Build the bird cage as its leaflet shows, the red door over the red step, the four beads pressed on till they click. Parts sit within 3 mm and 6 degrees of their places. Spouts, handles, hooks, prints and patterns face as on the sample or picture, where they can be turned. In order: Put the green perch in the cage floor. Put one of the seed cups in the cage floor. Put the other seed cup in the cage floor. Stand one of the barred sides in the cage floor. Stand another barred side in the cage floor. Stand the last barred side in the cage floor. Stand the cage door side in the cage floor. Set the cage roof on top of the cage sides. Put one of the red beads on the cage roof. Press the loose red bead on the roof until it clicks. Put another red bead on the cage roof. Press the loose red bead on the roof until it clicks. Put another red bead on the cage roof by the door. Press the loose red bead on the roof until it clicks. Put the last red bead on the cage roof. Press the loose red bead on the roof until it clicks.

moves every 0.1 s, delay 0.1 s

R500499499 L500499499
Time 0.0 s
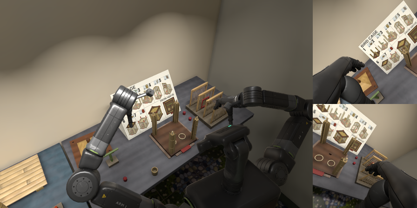C543 R575685426500600500458500591096t515488623i521606624m504606625r487607622l472604602e659665412 L459666407500600500542500409096t515512623i521394624m504394625r487393622l472396602e436657325

R501496498e498502504 L501495498e499502504
R501488497501500500500e494501508 L502487497501500500500e499503511
R501478497e491498511 L502477496e500501516
R501471497e488493511 L501471497e503497518
R500473498e490491509 L500473498e504493515
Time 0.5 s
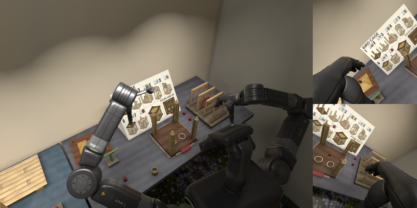C543 R575680425500600501458499591096t515488623i521606624m504606625r487607622l472604602e657665414 L460660406500600501542501409096t515512623i521394624m504394625r487393622l472396602e436658328

R500475499e491489506 L500475499e505490513
R500477500e493489504 L500478500e505489510
R500481500e495491503 L500482500e504491508
R500483500e493492504 L500483501e505493510
R499485501e493494504 L499485501e504495510
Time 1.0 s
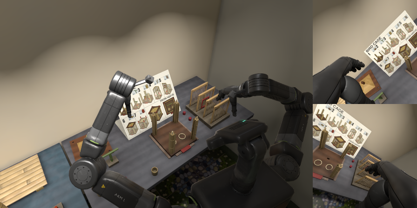C543 R575669425500600500458500591096t515488623i521606624m504606625r487607622l472604602e653660417 L460649406500600501542501409096t515512623i521394624m504394625r487393622l472396602e438654334

R499491501499500500500e493500505 L499492501499500500500e504501512
Re495504504 L499499500e502505508
Le501506505
hold
hold
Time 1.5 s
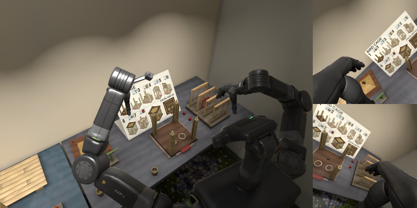C543 R575666426500600499458501591096t515488623i521606624m504606625r487607622l472604602e650660419 L459647407500600500542500409096t515512623i521394624m504394625r487393622l472396602e439654338

hold
B503500500
B512500500
B526500500
R498501503 B535499500
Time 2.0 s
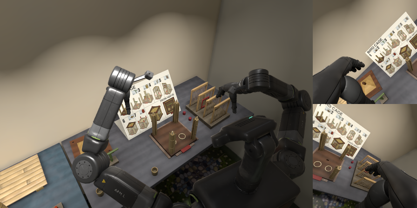C543 R574665427499600500458500591096t515488623i521606624m504606625r487607622l472604602e649660421 L459646408500600500542501409096t515512623i521394624m504394625r487393622l472396602e439654340

B534499500
B522499500
hold
hold
hold
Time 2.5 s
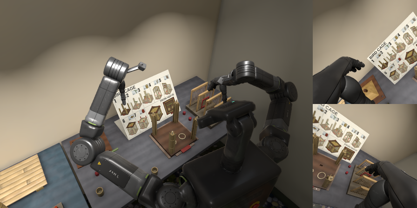C543 R569667440500600499458501591096t515488623i521606624m504606625r487607622l472604602e644660433 L453647422500600499542499409096t515512623i521394624m504394625r487393622l472396602e434654352

hold
hold
hold
hold
hold
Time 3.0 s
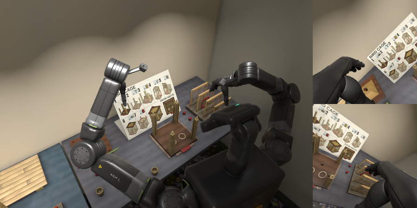C543 R569666439500600499458501591096t515488623i521606624m504606625r487607622l472604602e644660432 L454647420500600500542500409096t515512623i521394624m504394625r487393622l472396602e434654351

hold
hold
hold
hold
Li501500500r500508501l500501501
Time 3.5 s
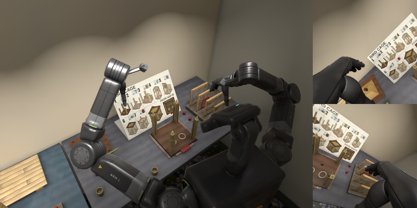C543 R569666439500600499458500591096t515488623i521606624m504606625r487607622l472604602e644660432 L454647420500600500542500409096t515512623i521394624m504394625r487393622l472396602e434654351

Li502500500m501500500r500538496l502520507
Lm502500500r502563471l505552499
Li502500500r502555450l507563472
Lr502529451l505543452
Lr501506472
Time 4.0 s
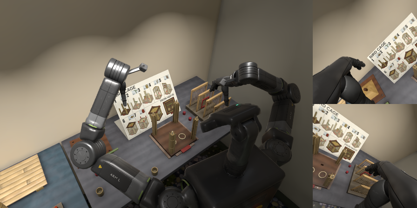C543 R569666439500600499458500591096t515488623i521606624m504606625r487607622l472604602e644660432 L454647420500600500542500409096t515512623i523395624m506394625r489459585l478456591e434654351

Ll500500481
Lr501499497
L500502498t500495501i500509501m500506500r500499498l501500498
L498507496t500489501i500514501m500511500e496503494
L494517494500498500500t500489501i500514500m500512500e490506483
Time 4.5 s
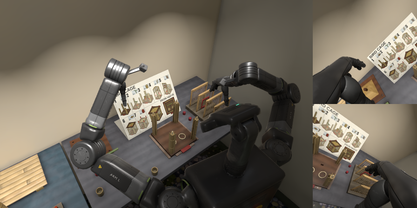C543 R569666439500600499458500591096t515488623i521606624m504606625r487607622l472604602e644660432 L454647420500600500542500409096t515510624i524400625m506397625r490460567l479461561e434654351

L490529491500497500500t500487500i500511500m500512500e485509471
L486540488500496500500t500488500i500512500m500512500e483510461
L484548486500496500500t500487500i500513500m500512500e482515459
L483551485500496500500t500487500i500512500m500512500e485521463
L483553485500496500500t500488500i500512500m500512500e487527466
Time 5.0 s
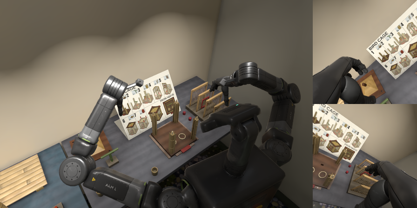C543 R569666439500600499458500591096t515488623i521606624m504606625r487607622l472604602e644660432 L448664415500600500547500412057t515490624i524421625m506416625r490460566l479461560e427658338

L483552485500496500500t500490500i500512500m500512500e490525467
L483553485500496500500t500491500i500505500m500512500
L483551485500496500500t500491500i500505500m500505500
L483553485500496500500t500492500i500503500m500505500
L483552485500496500500t500497500m501504500
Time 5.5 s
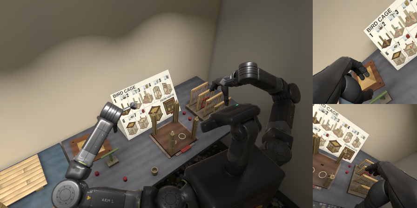C543 R569666439500600499458500591096t515488623i521606624m504606625r487607622l472604602e644660432 L439690408500600500553500415028t515475624i524433625m506432625r490460566l479461560e423670322

L483552485500496500500m500501500
L484550486500496500500t500495499i499504499m500503499r500500499l500500499
L485545487501496500500t500498500i500501500m500501500
L489538490501497500500t500497499i500502499m500503499
L494526494500498500500t500501500i500498500m500500501
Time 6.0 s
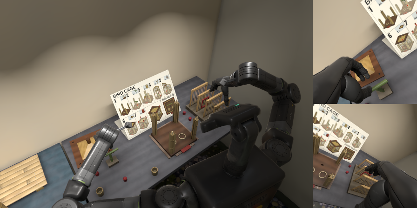C543 R569666439500600499458500591096t515488623i521606624m504606625r487607622l472604602e644660432 L432715402500600500558500419019t515470624i523437625m506435625r490460566l479461559e423677308

L498514498r500500501
Li500498501
L500501500
Lm500500499
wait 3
L501498500
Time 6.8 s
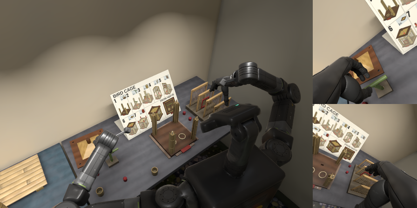C543 R569666438500600499458500591096t515488623i521606624m504606625r487607622l472604602e644660432 L430720401500600500559500419021t515471624i524435626m506435625r490460566l479461559e423679305

hold
hold
L501498500
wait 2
L501504499
L502509499
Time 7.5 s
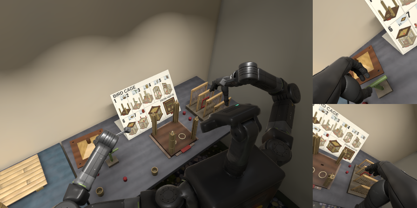C543 R569666438500600499458500591096t515488623i521606624m504606625r487607622l472604602e644660432 L430720401500600500559500419021t515471624i524435626m506435625r490460566l479461559e423679305

L502518499
L501523500
L501525500
L500523500t500498501i500504500m500502501
L501518500t500496501i500506500m500504501
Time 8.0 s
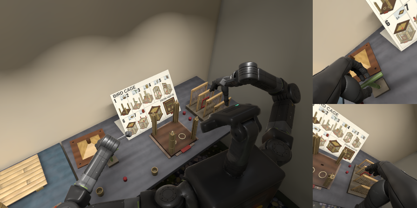C543 R569666438500600499458500591096t515488623i521606624m504606625r487607622l472604602e644660432 L431728401500600500559500419021t515471624i524435626m506435625r490460566l479461559e423681305

L501514500t500496500i500506500m500505500
L501507500t500494500i500506500m500506500
Lt500494500i500506500m500506500
Lt500495500i500506500m500505500
Lt500498499m500502499
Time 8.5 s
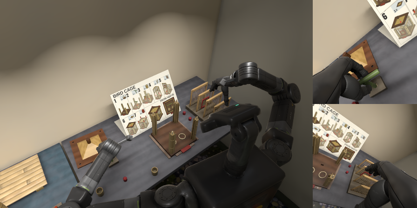C543 R569666439500600499458500591096t515488623i521606624m504606625r487607622l472604602e644660432 L431735401500600500559500419008t515466625i524443626m506442626r490460566l479461559e423683305

Lt500494498i499503499m500503498r500500499
Lt501489496i499504498m500505497r500500497l500499498
Lt501488496i499503498l501500497
Lt501491497m500504498r500500497
Lr500500497l501499498
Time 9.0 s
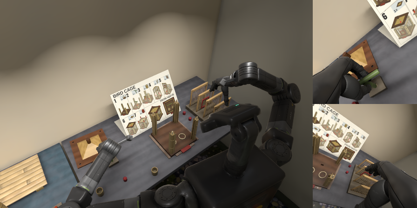C543 R569666439500600499458500591096t515488623i521606624m504606625r487607622l472604602e644660432 L431735401500600500559500419006t515465625i524445626m506443626r490460565l479461558e423683305

Lr500500497l501500498
Lr500500497l500500498
L500496499r500500497l500500498
L501490500
L505480502
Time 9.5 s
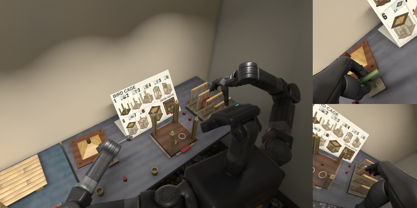C543 R569666439500600499458500591096t515488623i521606624m504606625r487607622l472604602e644660432 L431734401500600500559500419006t515464624i524445626m506442626r490460560l479461554e423683305

L512469506r500499498l500499498
L523464513
L535468519e498497535
L544473524r500498499
L547477526
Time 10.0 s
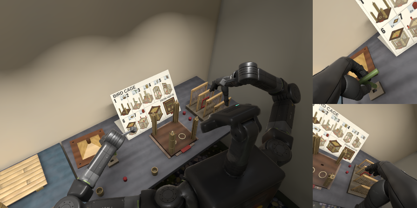C543 R569666438500600500458500591096t515488623i521606624m504606625r487607622l472604602e644660432 L438722405500600500559500419006t515464624i524445626m506442626r490459558l478459552e423681312

L548478527
L548479526
L548479526
L548479525e519490556
L549479526500499499500e522488555
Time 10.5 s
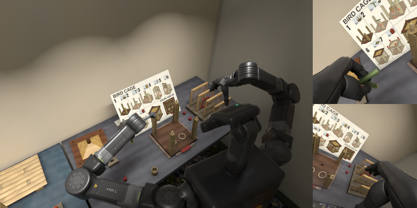C543 R569666439500600499458500591096t515488623i521606624m504606625r487607622l472604602e644660432 L461712418500600500559500419006t515464624i524445626m506442626r490458557l478459552e426681338

L548479525e526487552
L548479525e528482549
L547479525e530472544
L548484525e532466540
L549491526e535475538
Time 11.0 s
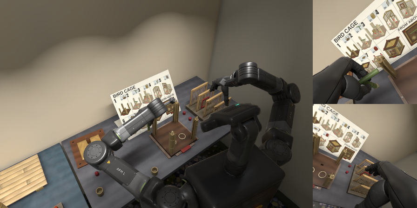C543 R569666439500600499458501591096t515488623i521606624m504606625r487607622l472604602e644660432 L484702431501600500560499420006t515464624i524445626m506442626r490458557l478459552e438673363

L545507524e535491534
L539524521500500499500
L532538517t501491498m500505498r499499499l500499499
L528545514t501491497i499504498
L525545512
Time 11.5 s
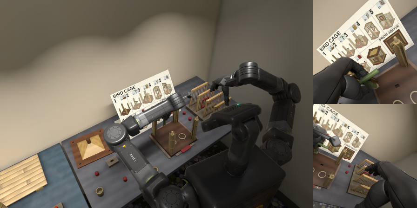C543 R570666439500600499458500591096t515488623i521606624m504606625r487607622l472604602e644660432 L505708443501600499560499420006t515464624i524445626m506442626r490457557l478459552e454669379

L522543510t501490497m499506497e520521513
L516535508i499505498
L509526504t501489497
L503515501
L500506499500500500500
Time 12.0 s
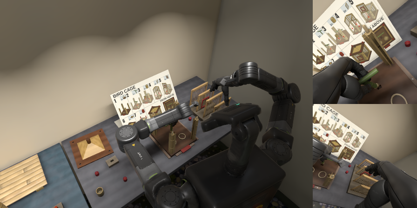C543 R570666439500600499458500591096t515488623i521606624m504606625r487607622l472604602e644660432 L514727448501600499560499420005t516464624i524445625m506442625r490457556l478458551e462679384

hold
hold
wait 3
L498498498
hold
hold
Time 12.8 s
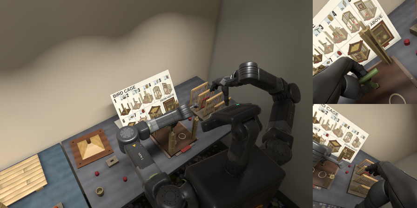C543 R569666439500600499458500591096t515488623i521606624m504606625r487607622l472604602e644660432 L514729448501600499560498420005t516464624i524445625m506442625r490457556l478458551e462680384

hold
L500500499500502500500
L499501499500504501500
L499504499500504501500
L499505499500503501500
L500507499
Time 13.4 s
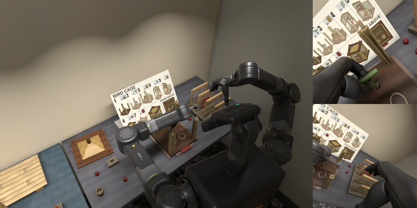C543 R569666439500600499458500591096t515488623i521606624m504606625r487607622l472604602e644660432 L514730448500600499557499418005t516464624i524445625m506442625r490457556l478458551e461680384

L500506499
L500504498
hold
L499500498
hold
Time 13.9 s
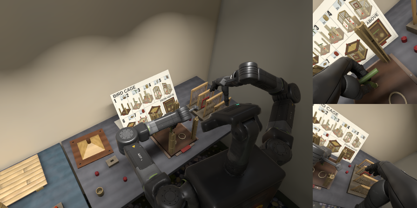C543 R569666439500600499458500591096t515488623i521606624m504606625r487607622l472604602e644660432 L514732448500600499556499417005t516464624i524445625m506442625r490457556l478458551e461682384

hold
hold
L500501499t500490497
L500503499t500492497i499503499m500505498
L500504499t500497499i500501499m500502499
L499502499t500501500i500499500m500499500
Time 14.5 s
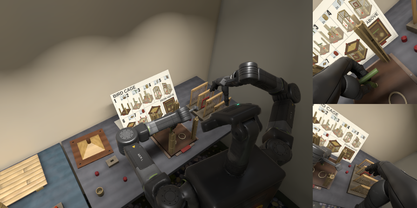C543 R569666439500600499458500591096t515488623i521606624m504606625r487607622l472604602e644660432 L514733448500600499556499417005t515464624i524445625m506442625r490457556l478458551e461682384

L499498499t500501500i500498500m500498500
L499493499t500502500i500498500m500498500
L499485499501498500500t500502500i500497500m500498500
L498479499502496500500t500505500i500493500m500495500r500501501l500501501
L499476499t500505500r500500503e500486502
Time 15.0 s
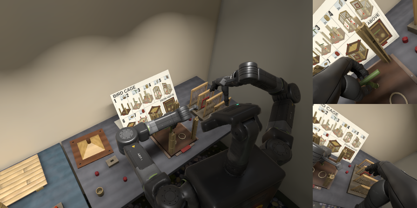C543 R569666439500600499458501591096t515488623i521606624m504606625r487607622l472604602e644660432 L514730448500600499557499418011t515467624i524442625m506440625r490457556l478458551e461682384

L499477499t500496500i499502501m500503500r500503510l501503509
L499483500i499504501l501502508
L498489500
L499495500t500495500i500507500m500505500
L499497499t500495500i500507500m500505500
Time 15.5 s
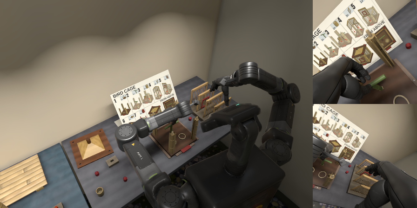C543 R569666439500600499458500591096t515488623i521606624m504606625r487607622l472604602e644660432 L513723449500600500559500419008t515464624i523442626m506441625r490460566l478461559e461677384

Li500507499m500505500
L499500499t500495500m500505500
L499504499t500497499i500504499m500502499
L499507499t500493497i499504498m500503498r500500498l501500498
L500510499t501489496i498506498m500504497r500500497l501500497
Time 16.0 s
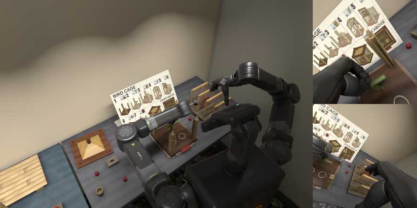C543 R569666439500600499458500591096t515488623i521606624m504606625r487607622l472604602e644660432 L513723449500600500559500419000t515459624i524449626m506448625r490460566l478461560e461677384

L500511499t500493498i499504499m500503499
L500512498t500497499i500502499m500501500r500500497l501500497
L499513498t501495498i499505498m500502499r500500497
L500512498l500499498
Lr500499498
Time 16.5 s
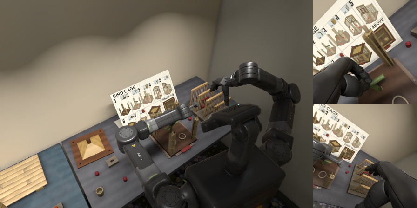C543 R570666438500600499458500591096t515488623i521606624m504606625r487607622l472604602e644660432 L513727449500600501559501419000t515458624i524450625m506448624r490460562l479461555e461679384

L500507498l500499499
L499502498
L499498498
L499494498
L500494498r500499499
